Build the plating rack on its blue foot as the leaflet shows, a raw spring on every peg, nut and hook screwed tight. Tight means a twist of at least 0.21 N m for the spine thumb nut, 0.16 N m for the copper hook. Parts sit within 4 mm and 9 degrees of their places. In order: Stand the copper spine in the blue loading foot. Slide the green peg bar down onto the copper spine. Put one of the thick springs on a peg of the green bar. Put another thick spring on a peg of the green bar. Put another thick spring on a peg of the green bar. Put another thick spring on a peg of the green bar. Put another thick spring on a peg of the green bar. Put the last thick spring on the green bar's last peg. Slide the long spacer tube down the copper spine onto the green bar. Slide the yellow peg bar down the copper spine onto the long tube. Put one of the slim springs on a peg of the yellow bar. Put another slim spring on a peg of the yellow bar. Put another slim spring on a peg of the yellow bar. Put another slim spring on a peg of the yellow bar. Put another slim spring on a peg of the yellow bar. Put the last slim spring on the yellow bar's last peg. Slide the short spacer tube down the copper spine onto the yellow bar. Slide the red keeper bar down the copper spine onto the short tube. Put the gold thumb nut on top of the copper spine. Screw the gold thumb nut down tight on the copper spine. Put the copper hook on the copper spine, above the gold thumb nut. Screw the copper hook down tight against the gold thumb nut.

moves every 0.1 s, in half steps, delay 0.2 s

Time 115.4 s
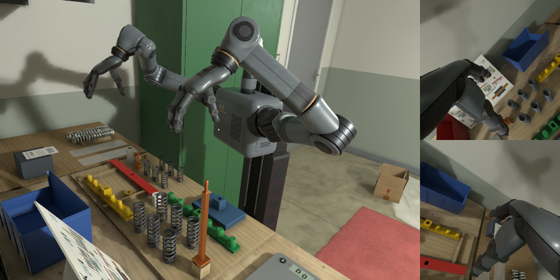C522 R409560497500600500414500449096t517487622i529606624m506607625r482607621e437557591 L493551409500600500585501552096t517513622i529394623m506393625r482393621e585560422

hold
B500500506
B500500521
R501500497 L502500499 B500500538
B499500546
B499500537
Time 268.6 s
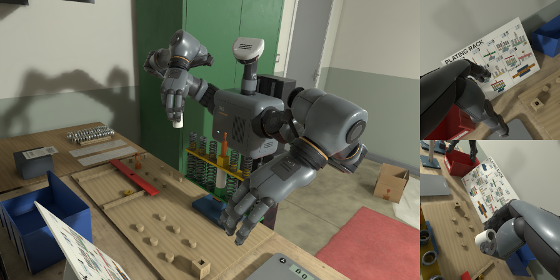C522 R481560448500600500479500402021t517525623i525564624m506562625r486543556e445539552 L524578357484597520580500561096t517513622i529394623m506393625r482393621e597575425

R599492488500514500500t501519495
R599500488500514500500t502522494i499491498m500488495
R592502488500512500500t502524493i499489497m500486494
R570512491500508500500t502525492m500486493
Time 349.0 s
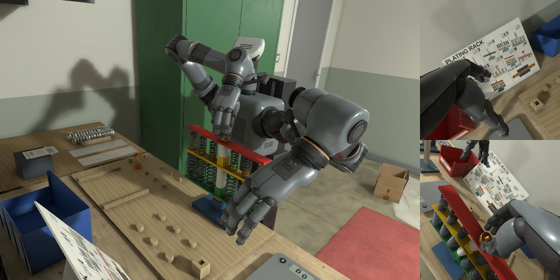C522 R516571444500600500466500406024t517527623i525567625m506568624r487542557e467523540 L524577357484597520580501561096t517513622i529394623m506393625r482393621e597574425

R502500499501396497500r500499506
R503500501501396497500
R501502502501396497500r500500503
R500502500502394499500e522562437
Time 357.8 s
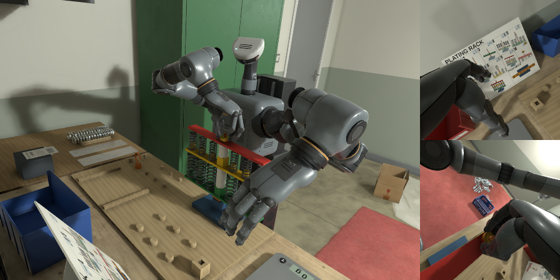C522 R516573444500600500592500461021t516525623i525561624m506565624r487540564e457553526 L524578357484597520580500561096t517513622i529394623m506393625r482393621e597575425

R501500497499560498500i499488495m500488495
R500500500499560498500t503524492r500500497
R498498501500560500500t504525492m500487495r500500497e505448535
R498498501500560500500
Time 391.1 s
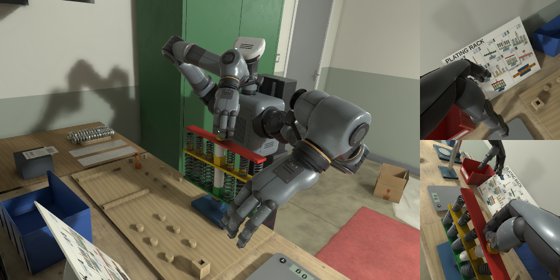C522 R518573442500600499479499402000t517549619i524556625m506556624r486543557e466523541 L525578356484597520579500561096t517513622i529394623m506393625r482393621e597574425

R495502504t500498499i499494498m500493497r500501498
R496502502t500491502i500498500m500497499r500501498
R498502501t499489503i500501501m500499500r500501500
R498500501r500499503
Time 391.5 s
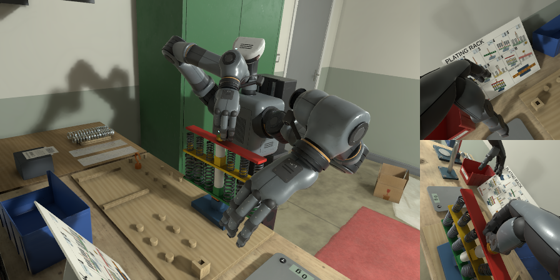C522 R518573441500600498479498402000t516546618i524554624m506556624r486543555e466523541 L524578357484597520580500561096t517513622i529394623m506393625r482393621e597574425

Rt501503500i500497499m500495498r500498504
Rt502516495i499490496m500490495r500498504
R499502503t504526489i499485493m500486492r500500501 L500500500
Rr500501499
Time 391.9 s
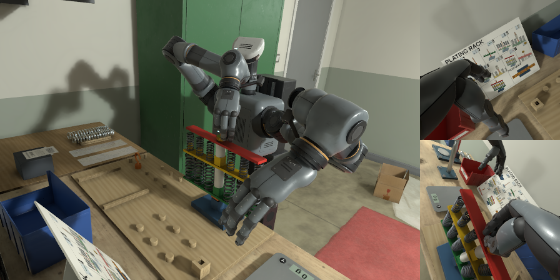C522 R518573441500600498479499402000t516541620i524553625m506555624r487542558e467523540 L524578357484597520580500561096t517513622i529394623m506393625r482393621e597574425

Rt504519491
R501500502m500489494
R503500497t501489505i500500501m500503502r500498509
R506502493t501493505i500499501
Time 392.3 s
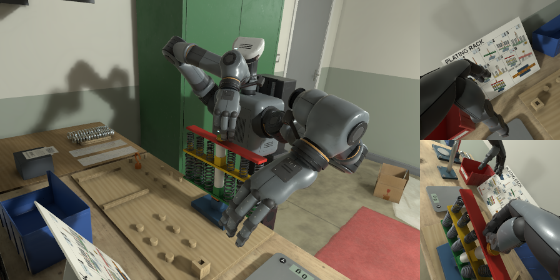C522 R518573440500600498478499402000t516548619i524553624m506553623r486543558e467523540 L524578357484597520580500561096t517513622i529394623m506393625r482393621e597574425

R506502493t500494504
R505502496t500499501i500497499m500500501
Rt502512496i499491497m500492497r500500499
Rt504523490i499486494m500487494r500500497
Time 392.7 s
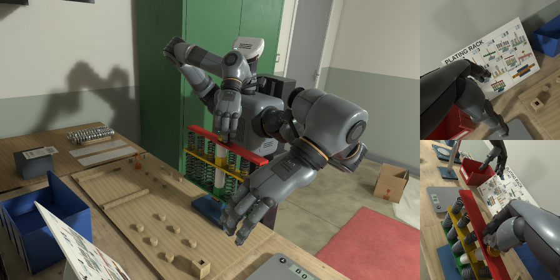C522 R519574439500600499478499402000t516540623i524553626m506556625r487541566e468524538 L524578357484597520580500561096t517513622i529394623m506393625r482393621e597574425

R500498500t504525488i499485493m500487493 L501498502
Rt503516492i499488495m500493496r500500497
Rt502507497i500494498m500498499r500500497
Rt501503498i500497499m500501500
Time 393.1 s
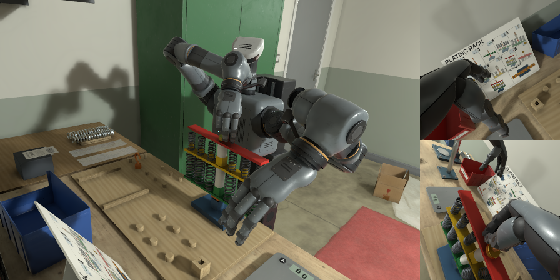C522 R519573439500600499478499402000t516544622i524551625m506550623r487541564e469524538 L524578357484597520580500561096t517513622i529394623m506393625r482393621e597574425

R500496500t500494500i501508502m500509502r500500501
R498492501t500479501i502519501m500516501r500500504
R501492502t500473502i502523501m500527502r500500505
R501492502t500476501i502519499m500521500
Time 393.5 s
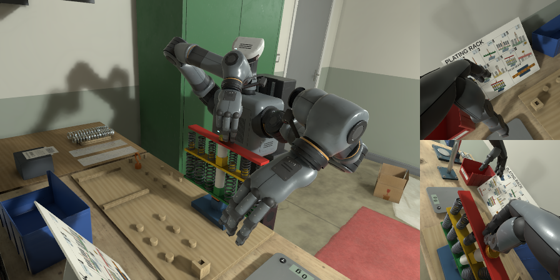C522 R519573439500600499478499402000t516541622i524555626m506555624r487541562e469524538 L524578357484597520580500561096t517513622i529394623m506393625r482393621e597574425

R500492500i501512499m500512500
R498492501t500495500
R500490500t500499500i500502499
R500484500t500501500
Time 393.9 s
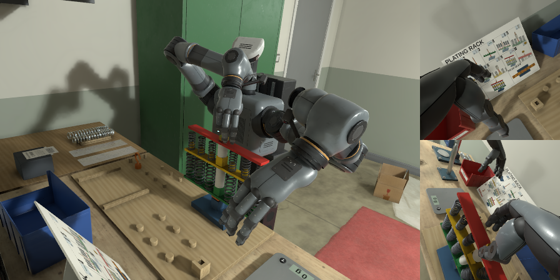C522 R519571439500600499478499402047t516515623i526578626m506578625r487541566e469523538 L524578357484597520580500561096t517513622i529394623m506393625r482393621e597574425

R501478502t501502500i500499499
R501474502
hold
R498496501 L498500501
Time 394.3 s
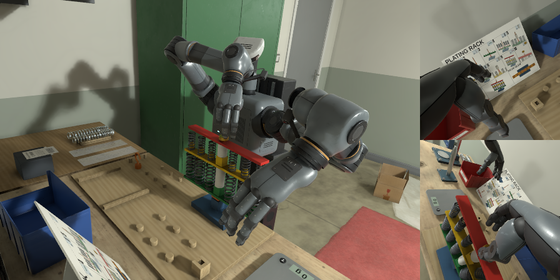C522 R519567439500600499479499402046t517515623i526578625m506578625r487541566e469523538 L524578357484597520580500561096t517513622i529394623m506393625r482393621e597574425

hold
hold
R500500500500498500500
R500500500500494500500
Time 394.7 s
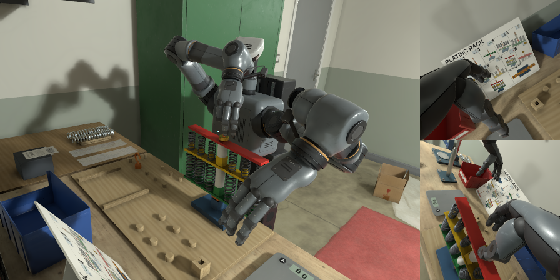C522 R519566439500600499478499402046t517516623i526578624m506578625r487541566e469523538 L524578357484597520579500561096t517513622i529394623m506393625r482393621e597574425

R500500500500484500500e491504504
R501500502500472500500
R501500502500448500500
R499500503500426500500
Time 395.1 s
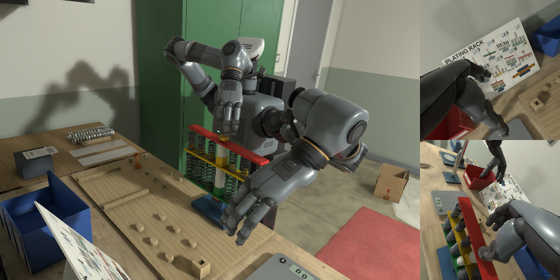C522 R519566439500600499487499401046t517516623i526578624m506578625r487541566e468523539 L524578357484597520579500561096t517513622i529394623m506393625r482393621e597574425

R496500502500416500500e456560481
R497500499500414500500
R500500500502414499500 L500500500
R503500501502416499500
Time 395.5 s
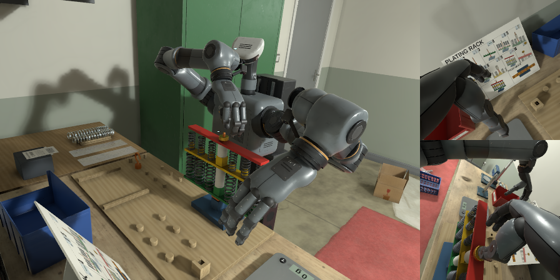C522 R519566439500600499542499409046t517516623i526578624m506578625r487541566e459533536 L524578357484597520579500561096t517513622i529394623m506393625r482393621e597574425

R501500502500416500500e522548448
R501500502500420500500
R501500502500448500500
hold
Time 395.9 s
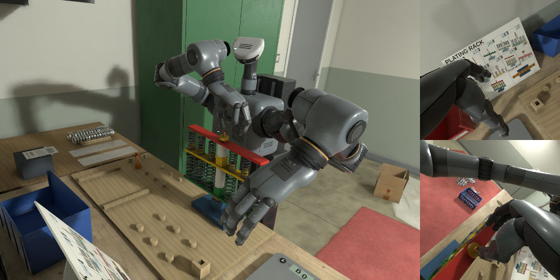C522 R519566440500600500588500452046t517516623i526578624m506578625r487541566e460546527 L524578357484597520579500561096t517513622i529394623m506393625r482393621e597574425

hold
hold
hold
hold
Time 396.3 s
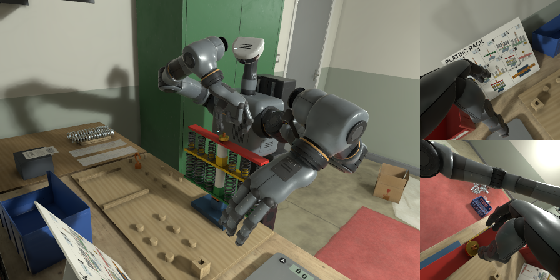C522 R519566440501600500594499466046t517516623i526578624m506578625r487541566e463549522 L524578357484597520579500561096t517513622i529394623m506393625r482393621e597574425

R490506508t500505500i500496500m500495500
R482512520
R479516524i500496500m500495500
R482516520501500502500t500504500i500496500m500496500e477502518
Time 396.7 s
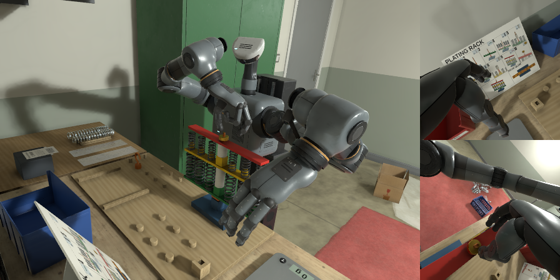C522 R518567441500600500594500465042t517518623i526576624m506576625r487541566e462549523 L524578357484597520579500561096t517513622i529394623m506393625r482393621e597574425

R489516511t500502500i500499500m500498500
R499514503t501510498i500495499m500495498r500500498
R502514499t500499500i500501500m500499500r500499500
R500512500t500506499i500497500m500496499r500500499
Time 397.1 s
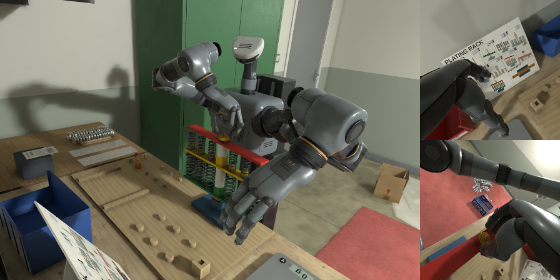C522 R515570444499600500594501465033t517522623i526572624m506571625r487541566e457550526 L524578357484597520580500561096t517513622i529394623m506393625r482393621e597574425

Rt499497501i500500501m500501501r500500501
Rt500502500i500499500m500499500
Rt500497501m500502501
R502500499
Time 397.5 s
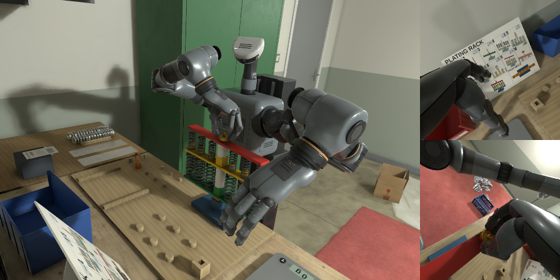C522 R515572444499600500594501465028t517525623i526570625m506569624r487540566e456552526 L524578357484597520580500561096t517513622i529394623m506393625r482393621e597574425

hold
hold
R500504500500502500500t500506500i500497501m500495500
R503506501500504500500
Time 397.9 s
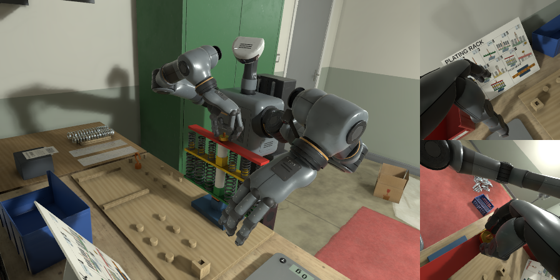C522 R515572444499600500594501465030t517523624i526570624m506570625r487541566e456552526 L524578357484597520580500561096t517513622i529394623m506393625r482393621e597574425

R501504502t500503500i500496500m500494500
R501502502497500499500t500499500i499494500m500497500
Ri499494500m500499500
R500502500500502500500i500497500
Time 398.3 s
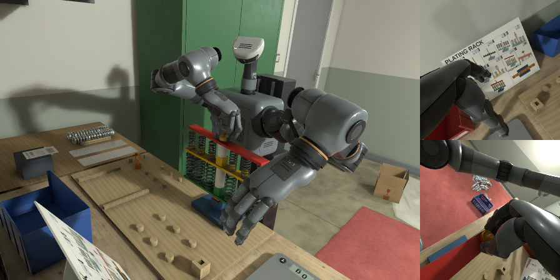C522 R515573444500600500593500464024t517526624i525567625m506566625r487541566e456552527 L524578357484597520580500561096t517513622i529394623m506393625r482393621e597574425

R499500498500508500500t501515496i500496498m500494497r500500499
R500500500500512500500t502526492i499492496m500489495r500500497
R500500500500514500500t502523493i499492497m500490496
R500500500500518500500t503524493i499490497m500489496r500500497
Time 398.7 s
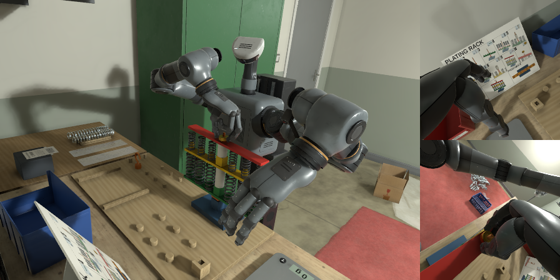C522 R515573444500600499592500460022t516526624i525564625m506564625r487541566e455552527 L524578357484597520580500561096t517513622i529394623m506393625r482393621e597574425

R500498500500520500500r500500497
R500498500500520500500t505527491i499489496m500487494
R500500500500520500500t507529490i499487496m500485494r500500497
R500500500500518500500t508532487i499486495m500483492e495484515
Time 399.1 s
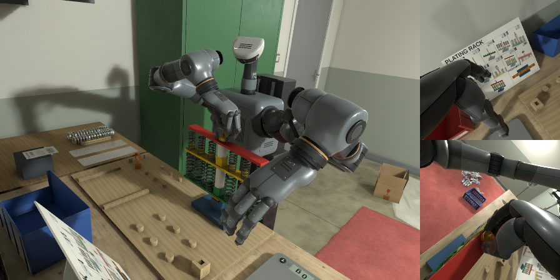C522 R515573444500600500586500449021t514527623i525564624m506565625r487541562e453551530 L524578357484597520580500561096t517513622i529394623m506393625r482393621e597574425

R500498500500514500500t509532488r500501497
R500498500500510500500
R499500498500508500500r500501498
R499500498500508500500
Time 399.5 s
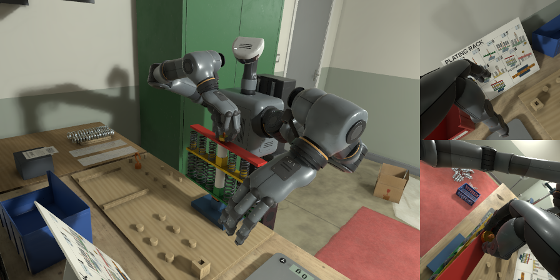C522 R515574444500600500579500439020t513527623i525563624m506565625r487541559e452548532 L524578357484597520580500561096t517513622i529394623m506393625r482393621e597574425

R500498500500508500500
R500500500500500500500t510533488m500483493r500501499
hold
hold
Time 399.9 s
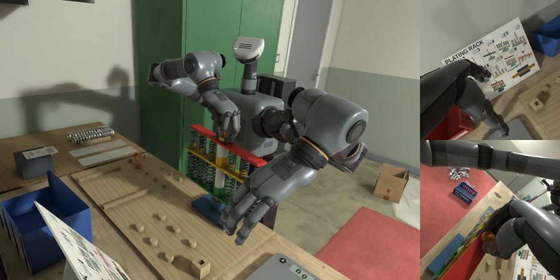C522 R515574444500600500577500436020t513527623i525563624m506565625r487542557e452547533 L524578357484597520580500561096t517513622i529394623m506393625r482393621e597574425

Rt511533487
hold
hold
R499500498500512500500
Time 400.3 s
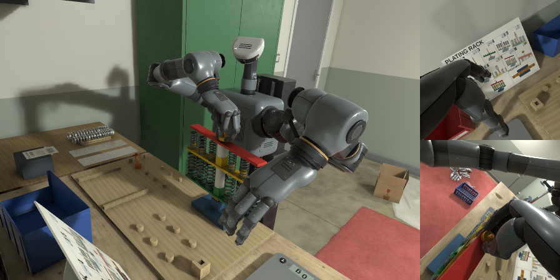C522 R515574444500600500578500437020t513527623i525563624m506565625r486543557e452548533 L524578357484597520580500561096t517513622i529394623m506393625r482393621e597574425

R499500498500524500500
R500500500500526500500
R499500498500520500500t512533487
R499500498500512500500
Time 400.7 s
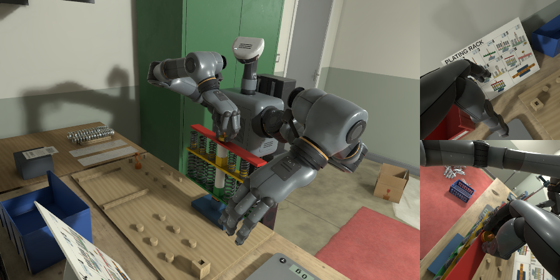C522 R515574444500600500571500430020t513527623i525563624m506565625r486543557e451546534 L524578357484597520580500561096t517513622i529394623m506393625r482393621e597574425

R499500498
R499500498500504500500t514533487
hold
Rt511526492i499490497m500487495
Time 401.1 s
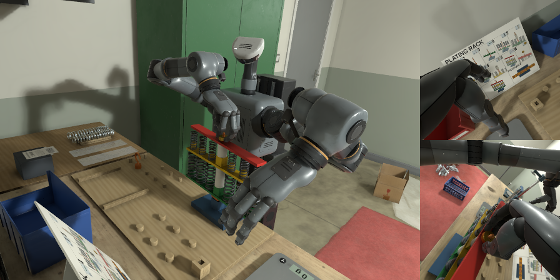C522 R515574444500600500567500426021t513527623i525563624m506565625r486543557e451545536 L524578357484597520580500561096t517513622i529394623m506393625r482393621e597574425

R498498496500502500500t497508498i500498499m500495498
R497498497500500500500t489495500i500503500m500501500
R497500499500498500500t488494500i500505501m500501500
R498500501500496500500t491495500i500505501m500502500
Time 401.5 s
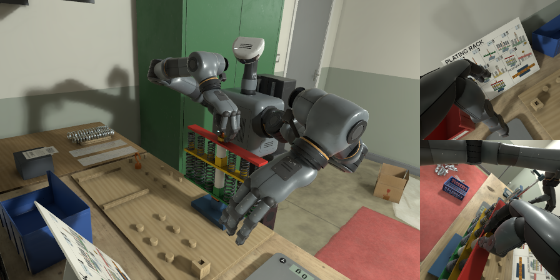C522 R515573444500600500566500425016t523531623i525560623m506566625r486543557e451545536 L524578357484597520580500561096t517513622i529394623m506393625r482393621e597574425

R497500499500490500500t495497500i500504501m500502500
R500498500500486500500t499494500i501506501m500505500r500499502
R501492502500476500500t501489500i501512501m500510500r500499505
R500484500500470500500t502486500i502516500m500514499r500498506
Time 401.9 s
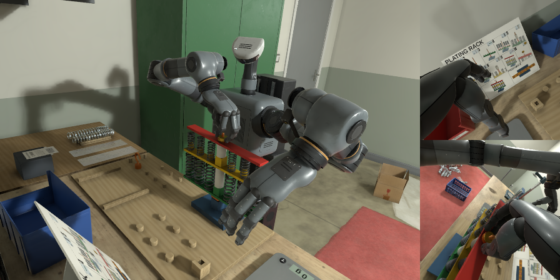C522 R515573444500600500570500429027t514524623i525566624m506568625r486543557e451546535 L524578357484597520580500561096t517513622i529394623m506393625r482393621e597574425

R492468490500478500500t502489500i501513500m500512499r500498506e518498482
R479458480500490500500t502494500r500499505e524484484
R452470477500496500500
R425490481500496500500t501500500r500500502
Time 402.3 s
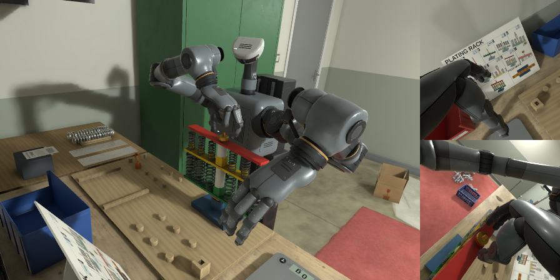C522 R514568443500600499581500442056t516510623i527582625m506583624r487540563e453547531 L524578357484597520580500561096t517513622i529394623m506393625r482393621e597574425

R415500513500496500500
R416502549500496500500r500500501
R419500567500496500500e447512560
R423498570501496502500e453508565
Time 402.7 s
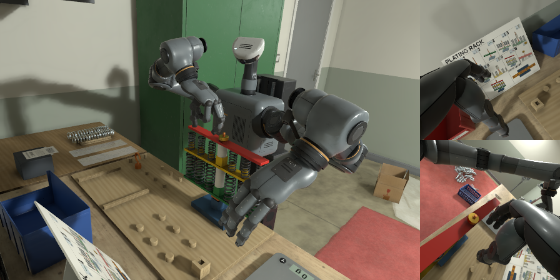C522 R498566442500600500583500444058t517509623i527583625m506584624r487540566e452549532 L524578357484597520579500561096t517513622i529394623m506393625r482393621e597574425

R426498569501496502500e458512562
R428500566502496499500e462516561
R425502565502496499500e468516558
R424502568503494501500e474514563
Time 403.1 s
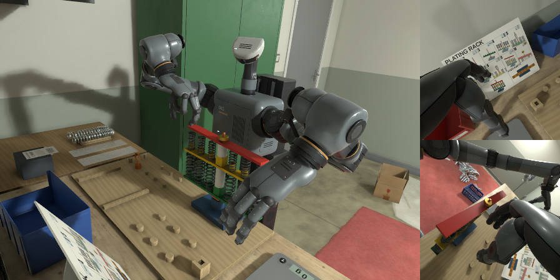C522 R481566457500600499585500447058t517510623i527583625m506584624r487540567e441552546 L524578357484597520580500561096t517513622i529394623m506393625r482393621e597574425

R425508571e475518562
R431518569502496499500e478522563
R436534565500494500500e481526564
R441548563e483530565
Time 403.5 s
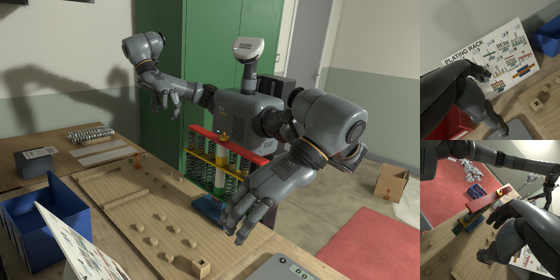C522 R464567472500600499586500450058t517510623i527583625m506584624r487540567e435556560 L524578357484597520580500561096t517513622i529394623m506393625r482393621e597574425

R451560561503496501500e487534564
R459570558503494501500e491536564
R465576553e495534562
R467578552502496499500e500532563
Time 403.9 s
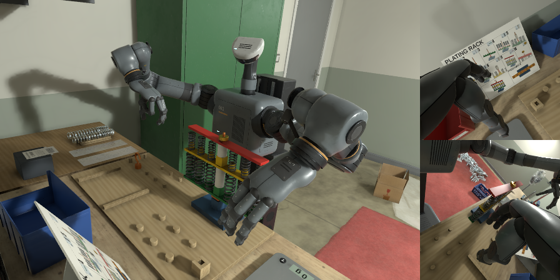C522 R452579486499600499588500453058t517510623i527583625m506584624r487540567e431563575 L524578357484597520580500561096t517513622i529394623m506393625r482393621e597574425

R465580553502494499500e503530561
R465578551e506524552
R467578552500496500500
R467578552500496500500
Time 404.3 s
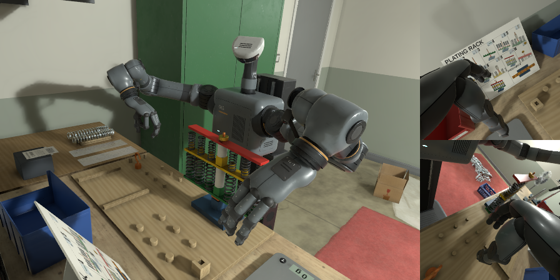C522 R444596497500600499590500456058t517510623i527583625m506584624r487540567e430570588 L524578357484597520580500561096t517513622i529394623m506393625r482393621e598574425

R467578552500496500500
R467576552503496501500
R469568545503496501500
R476554536500496500500
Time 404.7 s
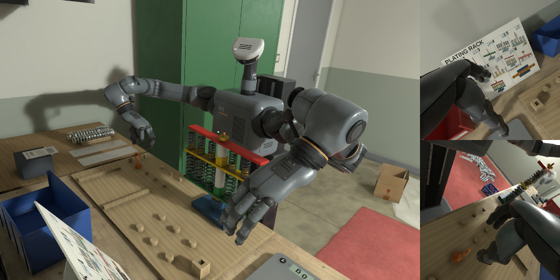C522 R437612507500600499591499458058t517510623i527583625m506584624r487540567e432575600 L524578357484597520580500561096t517513622i529394623m506393625r482393621e597575425

R487532521
hold
hold
hold
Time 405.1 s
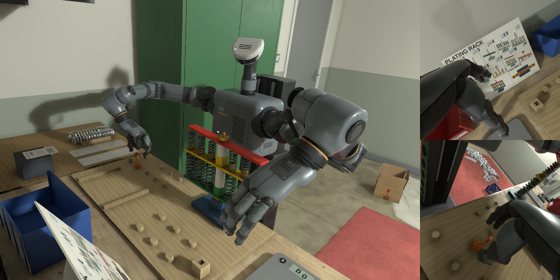C522 R432624515500600499592500461058t517510623i527583625m506584624r487540567e434578605 L524578357484597520580500561096t517513622i529394623m506393625r482393621e597575425

R500518494501498502500t500503500i500498500m500497500
R496538491t500505500i500495500m500495500e495508489
R497548493500498500500t500505500
R498546496t500505500i500495500m500495500
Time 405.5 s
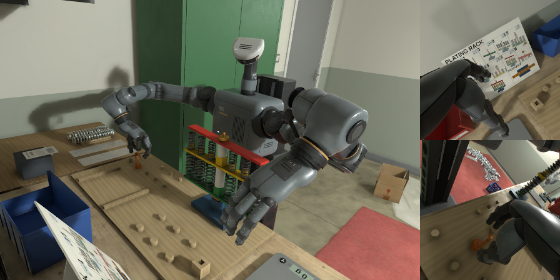C522 R432626514499600500592501462056t517511623i527583625m506583624r487540567e434579605 L524578357484597520579500561096t517513622i529394623m506393625r482393621e597575425

R500546500t500504500i500495500m500495500
R501542502500500500500t500504500i500495500m500495500
R501526502t500504500i499494500m500495500
R500510500t500504500i499494500m500495500
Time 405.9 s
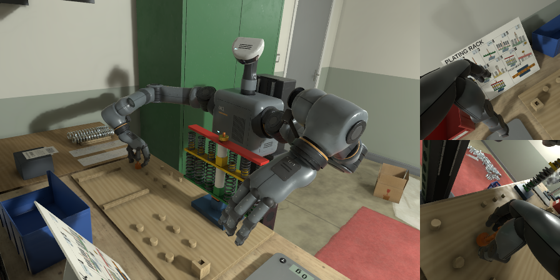C522 R431636513499600500593500462043t517516623i526576625m506577624r487540567e434582603 L524578357484597520580500561096t517513622i529394623m506393625r482393621e597575425

Rt500504500i499494500m500495500
Rt500504500i499494500m500495500
Rt500504500i499494500m500495500
Rt500504500i499494500m500495500
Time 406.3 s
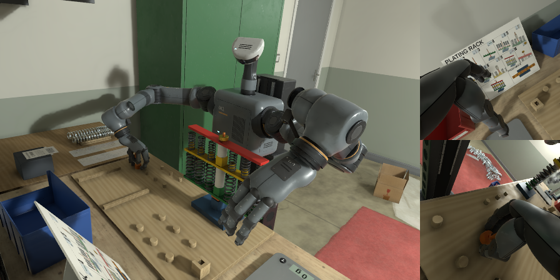C522 R431639513500600500593500462032t517521624i525569625m506571624r487540567e434583603 L524578357484597520580500561096t517513622i529394623m506393625r482393621e597575425

Rt500504500i499494500m500495500
Rt500504500i500498499m500495500
Rt500499500i500499499m500495500
Rm500495500
